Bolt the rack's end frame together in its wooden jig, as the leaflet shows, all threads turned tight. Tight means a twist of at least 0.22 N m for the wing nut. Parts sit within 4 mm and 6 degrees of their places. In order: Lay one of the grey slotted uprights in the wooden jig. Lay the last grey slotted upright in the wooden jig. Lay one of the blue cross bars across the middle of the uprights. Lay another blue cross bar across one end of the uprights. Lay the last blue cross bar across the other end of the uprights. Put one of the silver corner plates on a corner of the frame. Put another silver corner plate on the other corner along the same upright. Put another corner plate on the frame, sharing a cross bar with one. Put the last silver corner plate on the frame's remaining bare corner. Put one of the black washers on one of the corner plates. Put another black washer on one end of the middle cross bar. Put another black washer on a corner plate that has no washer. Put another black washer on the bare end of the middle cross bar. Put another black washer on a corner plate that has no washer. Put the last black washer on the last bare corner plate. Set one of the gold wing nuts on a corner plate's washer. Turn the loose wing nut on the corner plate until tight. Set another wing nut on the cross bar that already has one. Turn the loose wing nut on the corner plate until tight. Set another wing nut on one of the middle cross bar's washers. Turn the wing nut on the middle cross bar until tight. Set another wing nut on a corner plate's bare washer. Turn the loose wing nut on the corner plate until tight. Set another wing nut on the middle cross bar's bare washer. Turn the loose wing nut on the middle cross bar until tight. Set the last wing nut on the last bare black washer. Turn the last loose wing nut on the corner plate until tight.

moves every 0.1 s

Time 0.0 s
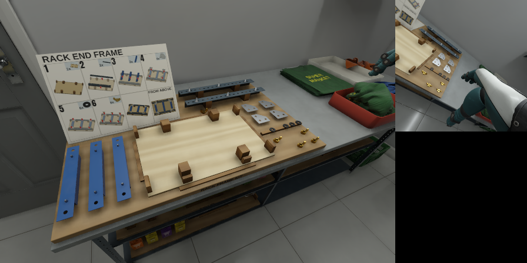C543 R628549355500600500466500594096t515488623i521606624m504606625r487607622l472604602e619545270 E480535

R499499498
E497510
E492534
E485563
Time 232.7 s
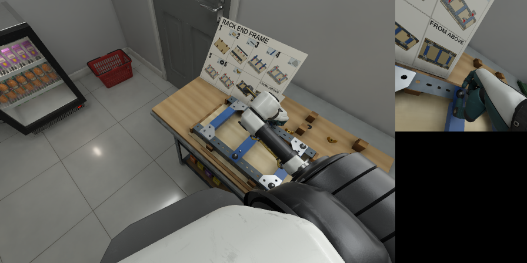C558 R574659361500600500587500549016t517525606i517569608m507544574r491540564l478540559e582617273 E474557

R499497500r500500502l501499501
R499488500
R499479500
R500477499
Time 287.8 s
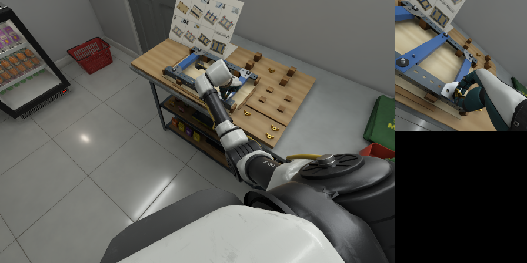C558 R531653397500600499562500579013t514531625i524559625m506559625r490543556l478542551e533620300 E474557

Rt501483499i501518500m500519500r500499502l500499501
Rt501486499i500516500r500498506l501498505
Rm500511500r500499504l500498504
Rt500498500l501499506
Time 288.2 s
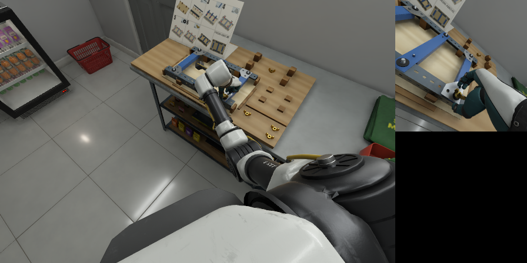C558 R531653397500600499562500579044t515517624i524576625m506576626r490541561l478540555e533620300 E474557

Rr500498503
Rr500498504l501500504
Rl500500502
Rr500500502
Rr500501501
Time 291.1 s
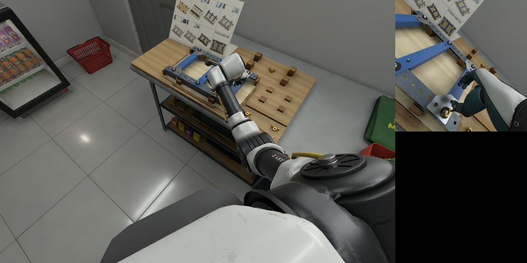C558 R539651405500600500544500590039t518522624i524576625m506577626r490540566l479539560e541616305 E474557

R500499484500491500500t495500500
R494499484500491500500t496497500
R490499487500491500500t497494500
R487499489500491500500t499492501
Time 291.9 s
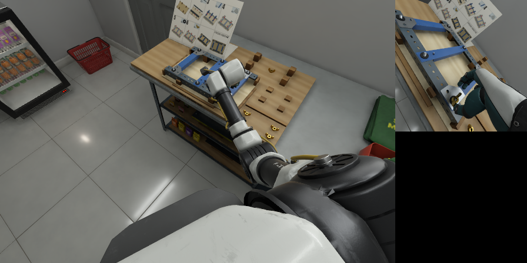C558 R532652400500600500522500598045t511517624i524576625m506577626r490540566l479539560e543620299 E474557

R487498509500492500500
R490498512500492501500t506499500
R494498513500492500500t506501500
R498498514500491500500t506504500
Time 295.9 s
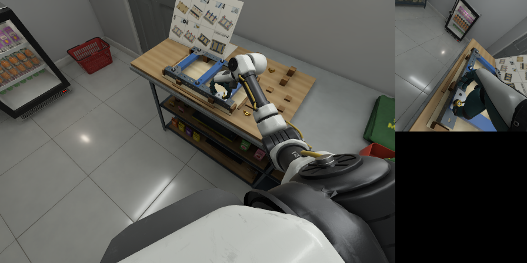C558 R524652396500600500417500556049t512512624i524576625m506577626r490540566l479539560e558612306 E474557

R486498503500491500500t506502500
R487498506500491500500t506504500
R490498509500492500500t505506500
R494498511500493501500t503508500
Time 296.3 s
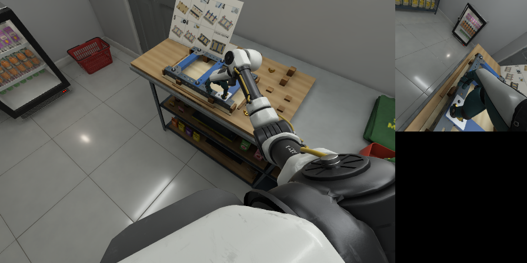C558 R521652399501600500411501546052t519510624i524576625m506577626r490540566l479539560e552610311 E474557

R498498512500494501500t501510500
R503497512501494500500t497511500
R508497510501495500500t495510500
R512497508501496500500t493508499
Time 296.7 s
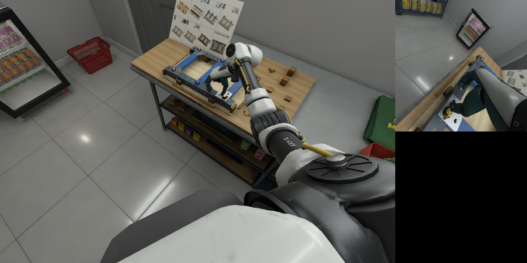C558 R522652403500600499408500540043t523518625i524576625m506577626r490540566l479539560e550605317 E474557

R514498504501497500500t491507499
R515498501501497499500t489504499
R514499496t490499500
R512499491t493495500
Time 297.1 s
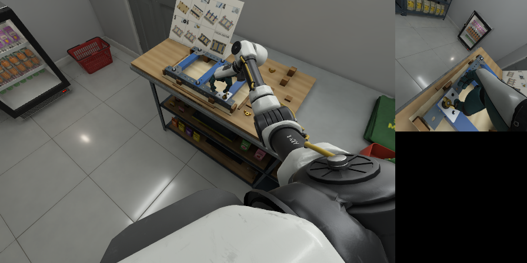C558 R527652403500600500407500537034t513527623i524576625m506577626r490540566l479539560e552603317 E474557

R508499491t495492501
Rt498490501
R503498498500500500500t500489501
Rt502490501
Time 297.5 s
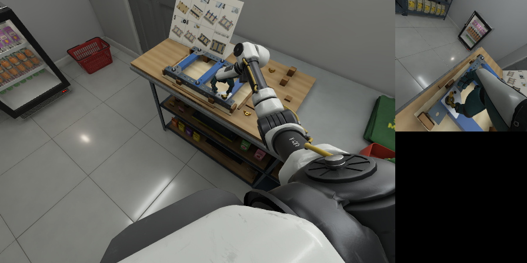C558 R528652401500600500407500536042t509520624i524576625m506577626r490540566l479539560e554604316 E474557

Rt504492501
Rt505494500
Rt505495500
Rt504497500
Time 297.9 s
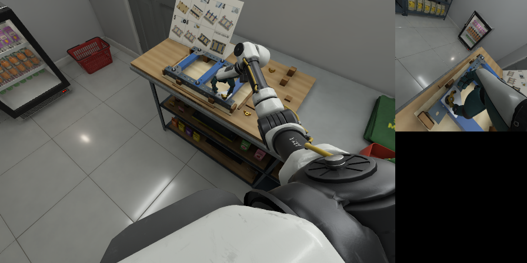C558 R528652401500600500407500536046t513515624i524576625m506577626r490540566l479539560e554604316 E474557

R500498496t504498500
R500498494
R501498492t503499500
R500498492
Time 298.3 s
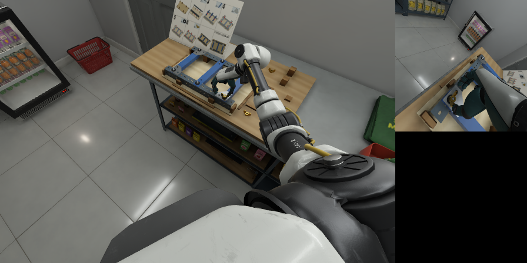C558 R528652400500600500407500537046t514515624i524576625m506577626r490540566l479539560e556605314 E474557

R499498492t503500501
R498498492
R498498492t503501501
R497498492
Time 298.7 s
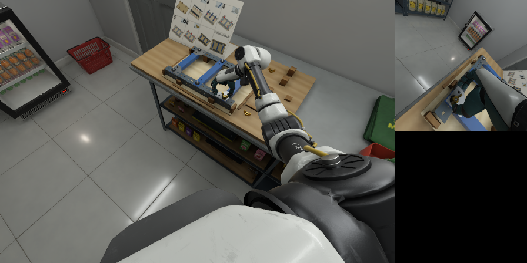C558 R528652398500600500407500536045t514516625i524576625m506577626r490540566l479539560e557607312 E474557

R496499492
R495499493t504500500
R494498494t505501500
R493498495
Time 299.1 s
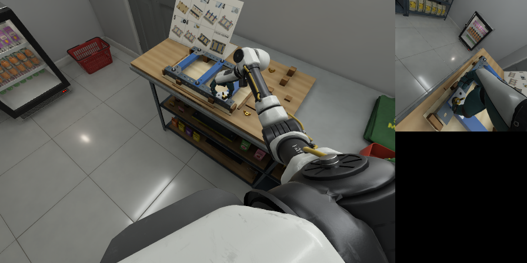C558 R526652396500600500407500536046t514515625i524576625m506577626r490540566l479539560e558608311 E474557

R492498496
R491498497t505503499
R500498498500500500500t506504499
R502498498t506506499
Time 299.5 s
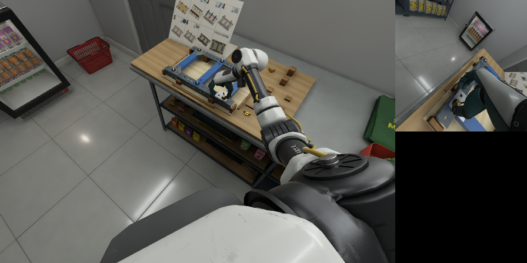C558 R525652395500600500407500536048t514513624i524576625m506577626r490540566l479539560e557609310 E474557

Rt506507500
hold
Rt503505500
hold
Rt503503500i500502500m500501500
R498498498500499501500
R499498499500497501500t502503500
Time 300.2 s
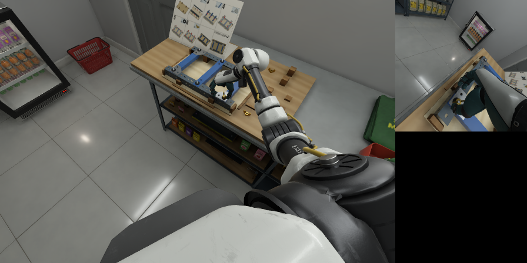C558 R526652395500600500407500536046t516516625i524578625m506577626r490540566l479539560e558608311 E474557

R501499500500495501500
R502499501500495501500
Rt501502499
Rt500501499
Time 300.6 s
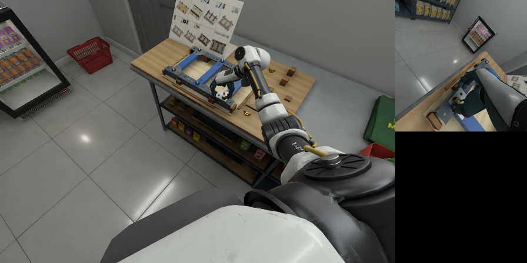C558 R527653396499600500405499530045t518518624i524578625m506577626r490540566l479539560e557607313 E474557

Rt499500500
Rt498500500
Rt498499500
R501498499t498509500i500490500m500490500
R502498499501500499500t499511500i500488500m500487500
R503498498t499511500i500488500m500488499
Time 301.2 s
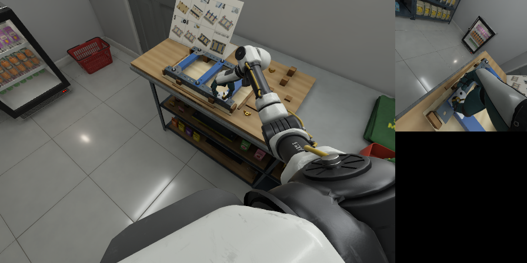C558 R528653396499600500405500530032t515523624i524570626m506569626r490540566l479539560e557607313 E474557

R503498498t500504499i499500499m500499498l500500499
R503498498t501517495i499496498m500496497r500500498l500500498
R503498498t503530487i498489495m499490494r500500497l501500497
R503497497t504535484i498484495m499486494
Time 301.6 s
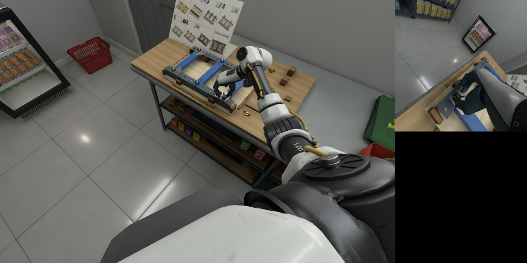C558 R530653396500600500405500530012t515534622i523562623m506561622r490540564l479539558e559607312 E474557

R500496498t504529486i499490497r500500497l501501498
R499496498t505527486i499490497m500486495r500500497l500500498
Rt504523489i499494499m500487496l500500498
R501498498t503512495i499492498m499489497r500500497l500500498
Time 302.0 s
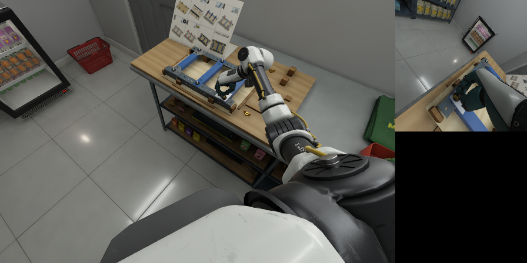C558 R530652395500600500405500530000t515550617i522556622m507555621r491540561l479540555e560607311 E474557

Rt500481507i501507503m500508504r500500505l500499505
Rt500482507m500508504l500499505
Rt500484506m501508504
Rt501486504m500503501
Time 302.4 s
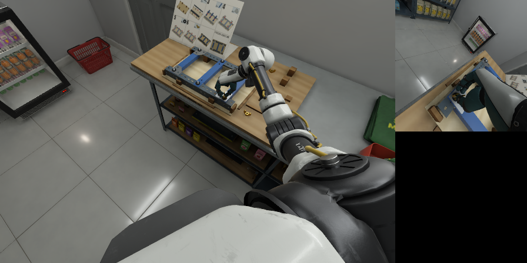C558 R531652396500600500405500530011t514536623i523562625m506562626r491540565l479539559e560606312 E474557

Rt502491503
Rt500498500
R499498498500501500500t500501500
R499498499500504500500t500503499
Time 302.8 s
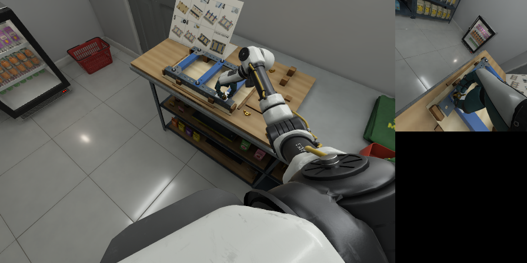C558 R531652395500600500405500530019t515529625i523562625m506563625r491540566l479539559e560607311 E474557

R499498499500509500500
R499498499500515500500
R499498499500519500500
R499498499500522500500
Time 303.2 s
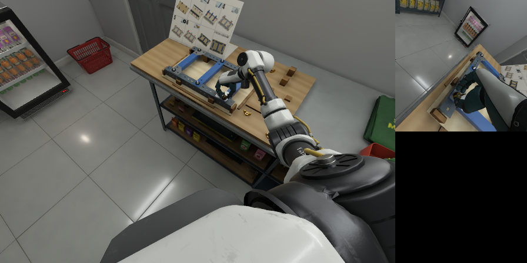C558 R530652396500600500412500547017t515531624i523562625m506563625r491540566l479539559e562609308 E474557

R499498499500522500500
R499498499500522499500m500499500
R499498500500522499500
R499498500500522500500
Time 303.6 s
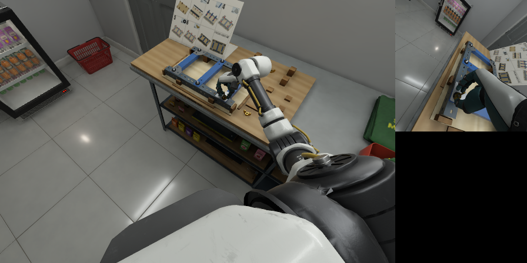C558 R530652396500600500430500571019t513530624i523562625m507565626r491540566l479539559e563613303 E474557

R499498500501522500500m500497499
R499498500501521500500t502502500
R499499500500522499500t503502500m499496499
R499499500500522499500t504503499m499496498
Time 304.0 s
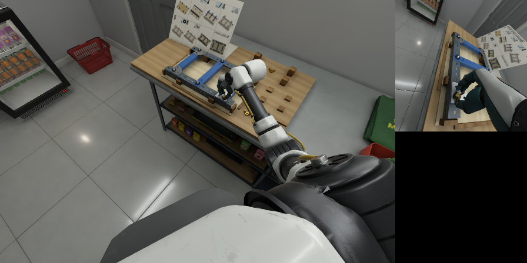C558 R530652396500600500453500588019t513529625i523562625m507564626r491540566l479539559e559617299 E474557

R499498500500522499500
R500498499500520500500t505504499m499496498
R500498499500519500500m499495498
R500498499500518500500t505505500
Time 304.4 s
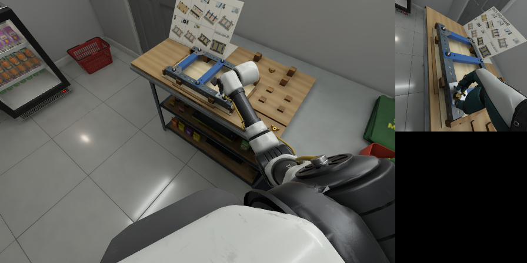C558 R530652396500600500479500598019t513529624i523562625m507565626r491540566l479539559e554620297 E474557

R500498500500518499500t506505500
R500498499500514499500m498494498
R500498499500510499500t507506499
R500498499501507500500t508507499m498493498
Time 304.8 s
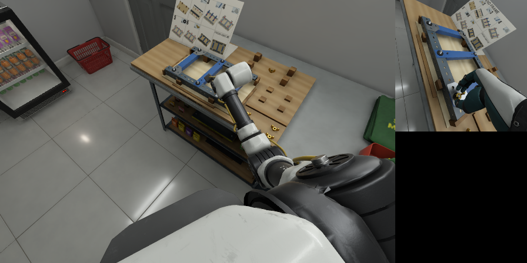C558 R530652397500600499498501600019t513529625i523562625m506565626r491540566l479539559e549621296 E474557

R500498499501507500500
R500498499500507500500t508508498
R500498499500507500500t509508498m499493497
R500499499500506500500m500492497
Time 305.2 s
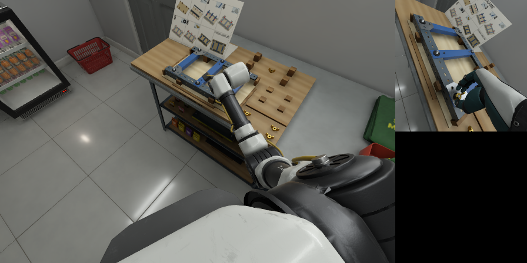C558 R530652397500600500505500600019t513529625i523562625m506564626r491540566l479539559e547622296 E474557

R500498499500507499500t510509498
R500498499500507499500
R500498499500507500500m499491496
R500498499500507500500t511510498m498491496
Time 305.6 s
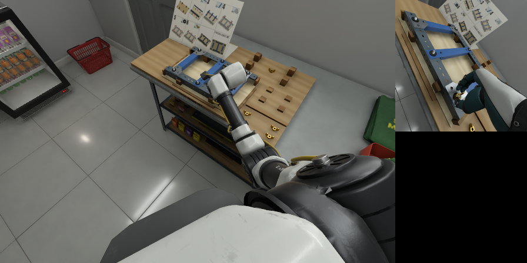C558 R530652397500600500513500599019t513529625i523562625m507564626r491540566l479539559e545622296 E474557

R500498499500507500500
R499498499500507500500t511511497m498491496
R500498499500507500500
R500498499500500500500t512512497m498490496
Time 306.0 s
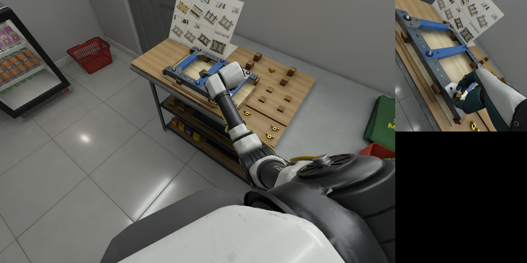C558 R530652397500600500521501598019t513529625i523562625m507564626r491540566l479539559e543622297 E474557

hold
hold
Rt512513497
Rm499490496
Rt513511497i500502501m500492496
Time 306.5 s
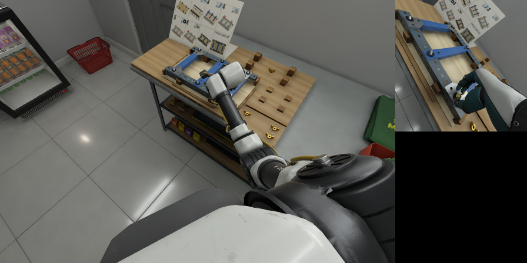C558 R530652397500600499518501598019t514529625i523562625m506564626r491540566l479539559e544622297 E474557

R500498498501493500500
R500498498501482500500i500502500
R500498498501474500500
R499498498500472500500t510510497
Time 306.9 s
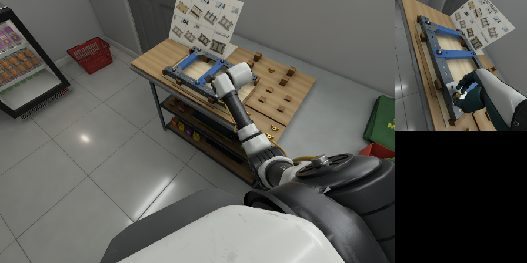C558 R530653397500600500493500600017t520531624i523565625m506562625r491540566l479539559e549621296 E474557

R498496498500475500500t507508497m499494497
R498494498500480500500t505507497
R498488499501486501500t502505498m499496498
R499483499501490501500t501504499
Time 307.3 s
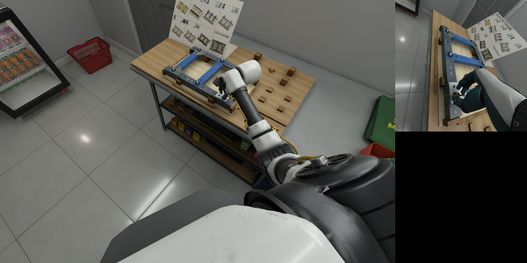C558 R530651396500600500467500594014t522533623i523565625m505559623r491540566l479539559e556619297 E474557

R501483498500496500500t499503499m500499499
R505490496500503500500t497499500m501504502
R513496491500512500500t494494502m501506503
R523498487500520500500t494493502
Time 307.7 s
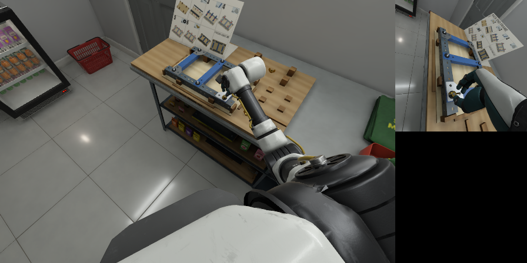C558 R534647394500600501474499597016t518533624i523565625m506563625r491540566l479539559e560618297 E474557

R529498483499526500500
R532498482500528500500m500501500
R531499481500528500500t499499500
R532499482500528499500
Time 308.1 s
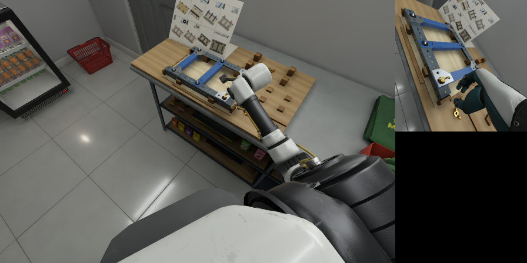C558 R546647388500600501511499599020t516529624i523565625m506564625r491540566l479539559e568619290 E474557

R531500482499528499500
R529502483500527500500
R523513486500522500500
R515526491500515500500
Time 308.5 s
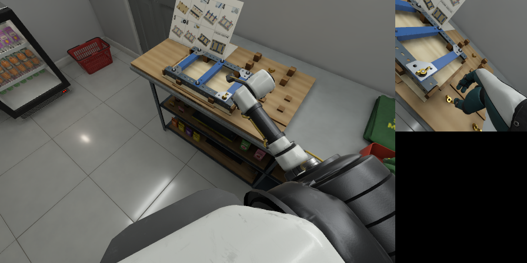C558 R556649383500600501541499591020t515529624i523565625m506564625r491540566l479539559e573619285 E474557

R507533495
R501531498
R499520499500500499500
hold
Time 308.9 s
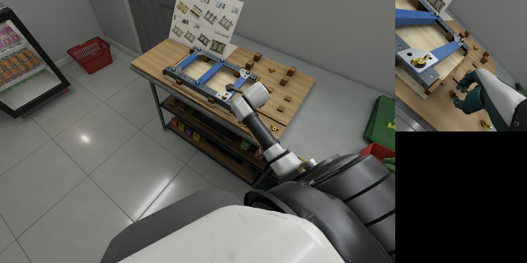C558 R558661381500600500546500589021t515529624i523565625m506564625r491540566l479539559e569622282 E474557

R499500500
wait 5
R499499500
hold
hold
hold
R499500500
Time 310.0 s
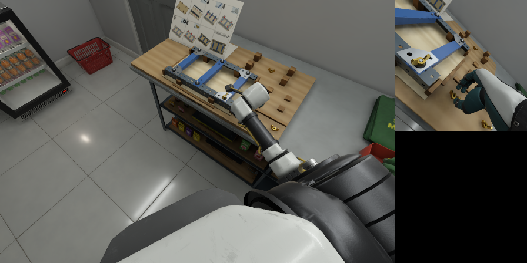C558 R558662382500600500546499589021t515529624i523565625m506564625r491540566l479539559e569622282 E474557

R499502500
R499508500
R500513499
R499514499
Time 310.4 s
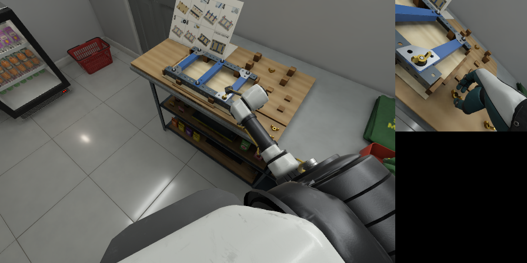C558 R558664382500600500546500589021t515529624i523565625m506564625r491540566l479539559e567623282 E474557

R499512499
R499507500
hold
hold
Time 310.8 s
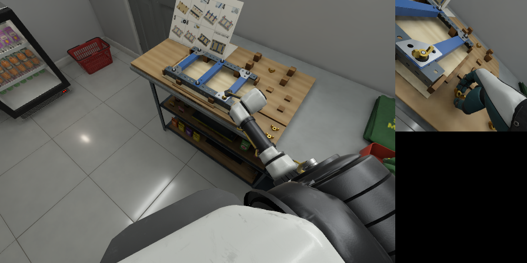C558 R558668382500600500546500589021t515529624i523565625m506564625r491540566l479539559e566623281 E474557

Rt500505500i500495500m500496500
hold
Ri500495500m500496500
Rt500505500i500495500m500495500
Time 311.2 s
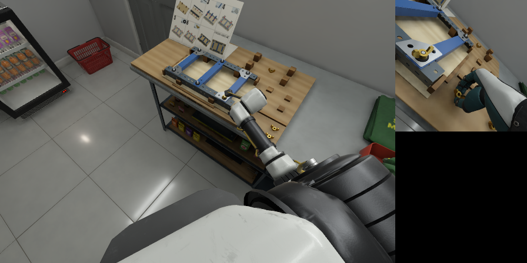C558 R558668382500600500546500589013t515532625i523560626m506560625r491540566l479539559e566623282 E474557

Rt500505500i500495500
Rt500501500i500499500m500495500
Rt500503499i500498499m501500500
Rt500509498i499495499m500498499
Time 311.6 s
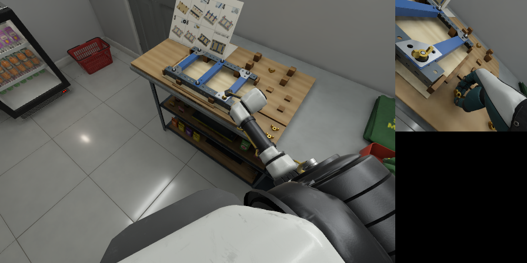C558 R558668382500600500546500589011t515532625i524558626m507557626r491540566l479539559e566623282 E474557

Rt501515496i499493498m500496498r499500498l500500498
Rt501518494i498492497m499494497r500500497l501500497
Ri498492497r500500497
Rt502517495i498491497m499493497r500500497l501501497
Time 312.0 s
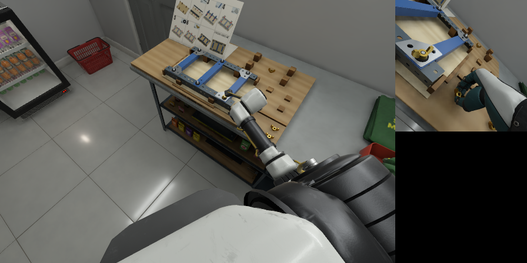C558 R558668382500600500546499589008t515535624i524558626m506557625r490540562l479539557e566623281 E474557

Rt502516495m500493497r500500497
Rr500500497l500500498
Rr500500497l500500498
hold
